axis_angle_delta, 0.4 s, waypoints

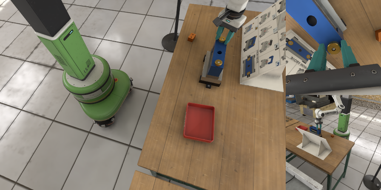R 826 172 982, 1 0 -100, -94 35 -1, 36. Base. Camera 796 -507 1561, -27 40 -87, 90 43 -8

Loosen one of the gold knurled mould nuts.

position: 0.0 0.0 0.0; rotation: 0.00 0.00 -1.00 56.6
base: 0.0 0.0 0.0
